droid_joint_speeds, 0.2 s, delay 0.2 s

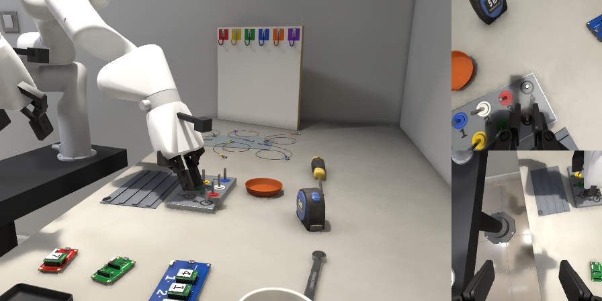R joints 26 -12 -18 129 24 64 -92, 452 -190 188, -6 43 -90, 100 1 -6, 89. L joints 59 37 -33 103 35 20 -14, 656 21 56, 44 -16 -88, -33 -94 0, 17. Camera 1025 -657 336, -38 88 -28, 92 39 0

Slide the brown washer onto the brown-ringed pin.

[0.00, 0.00, 0.00, 0.00, 0.00, 0.00, 0.00, 0.00, -0.02, 0.02, 0.03, 0.00, 0.02, -0.03, -0.01, 0.82]
